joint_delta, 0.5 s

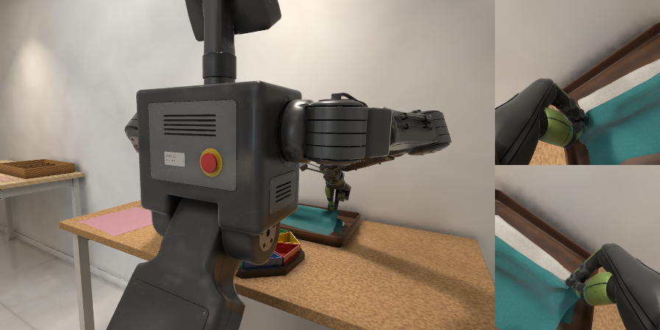R joints 90 26 -111 91 -139 55 -91, 597 -72 80, 13 6 -99, 99 1 13, 0, tips 14 48 122, 24 49 125, 6 57 124, -10 43 56, -22 42 51. L joints 46 26 -47 94 22 -74 46, 595 121 78, 12 -7 -99, -99 1 -12, 0, tips 17 -37 123, 22 -44 124, 6 -46 125, -10 -43 56, -22 -41 51. Torso joints 413. Base. Camera -445 -352 386, 84 52 -14, 52 -85 1

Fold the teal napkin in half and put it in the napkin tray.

R457458496380478434480500t506526485i494482491m499486493r500500500l500500500 L506463492384470595481500t503469485i495513492m498516489r500500500l501501501 B500500500
